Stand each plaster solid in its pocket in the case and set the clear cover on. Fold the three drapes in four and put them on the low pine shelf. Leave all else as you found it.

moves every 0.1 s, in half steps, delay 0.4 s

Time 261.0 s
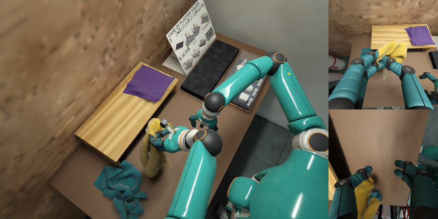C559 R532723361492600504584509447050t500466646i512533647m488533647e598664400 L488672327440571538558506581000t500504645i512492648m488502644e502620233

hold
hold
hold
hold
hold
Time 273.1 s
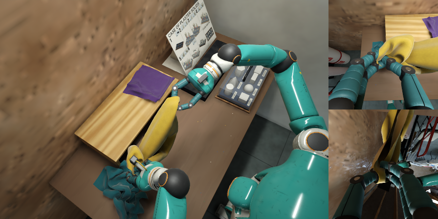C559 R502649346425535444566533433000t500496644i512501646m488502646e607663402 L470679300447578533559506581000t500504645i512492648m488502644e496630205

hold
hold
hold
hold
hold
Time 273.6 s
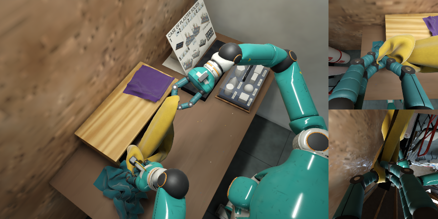C559 R501648346425535444566534433000t500496644i512501646m488502646e606663402 L470679299448579533559505581000t500504645i512492648m488502644e496630205

hold
hold
hold
hold
Lt500483489i500517491m500506496
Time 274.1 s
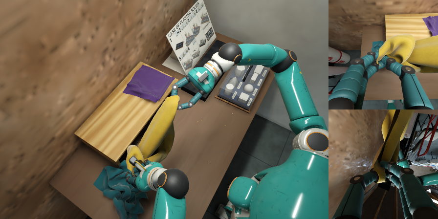C559 R501648346425535444566534433000t500496644i512501646m488502646e606663402 L470679299448579533559505581000t500504645i512492648m488502644e496630205

Lt500509500i500493499m500484503
Lt500536502i500468500m500460504
Lt500542501i500461499m500455503
Lt500534500
Lt500518498i500483498m500481498
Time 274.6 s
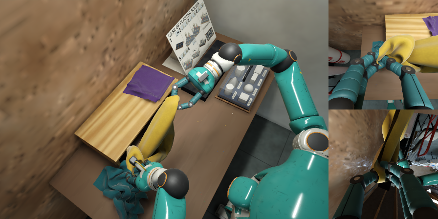C559 R501648346425535444566534433000t500496644i512501646m488502646e606663402 L470679299448579533559505581000t500504645i512492648m488501644e496630205

Lm500491499
hold
hold
hold
hold
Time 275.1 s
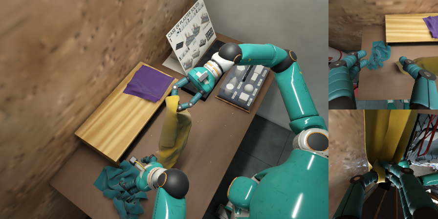C559 R501648346425535444566534433000t500496644i512501646m488502646e606663402 L470679299448579533559505581076t500547646i512454647m488455647e496630205

hold
hold
hold
hold
hold
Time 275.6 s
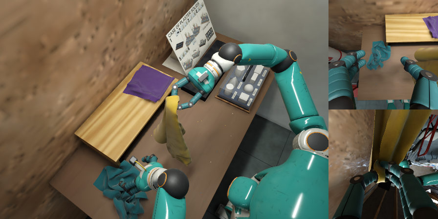C559 R501648346425535444566534433000t500496644i512501646m488502646e606663402 L470679299448579533559505581080t500549645i512452647m488452647e496630205

hold
hold
L502496492
L507490477
L512490466502498496500
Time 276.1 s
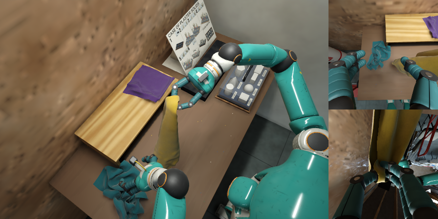C559 R501648346425535444566534433000t500496644i512501646m488502646e606663402 L470679299448579533559505581080t500549645i512452647m488452647e496630205

L512496464505494490500
L511508472509488485500
L506516484511484481500
L504524491512482478500
L503526493514482477500
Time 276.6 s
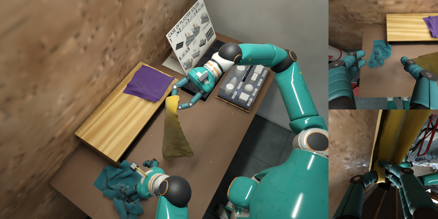C559 R502648346425535444566534433000t500496644i512501646m488502646e606663402 L472678294449579533558503582080t500549645i512452647m488452647e497631201

L503526493514482477500
L503526493514480477500e500510486
L503526493515480479500e504508483
L503526493515482479500
L503526493515482479500
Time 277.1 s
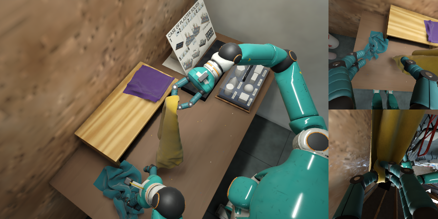C559 R501648346425535444566533433000t500496644i512501646m488502646e606663402 L474683290459584536543483589080t500549645i512452647m488452647e497635194

L502528492514482477500
L503528493514482477500
L502528496515482479500
L503528498514482477500
L503526498514482477500
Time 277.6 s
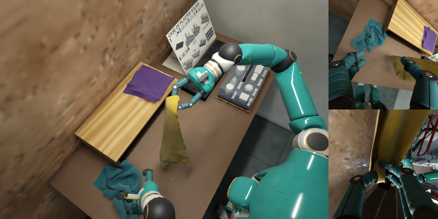C559 R502648346425535444566534433000t500496644i512501646m488502646e606663402 L475690289470586541520464591080t500549645i512452647m488452647e497638190

L502524499514484477500
L501524502514486474500
L500522504513486473500
L500522504512486474500
L502522506512488474500
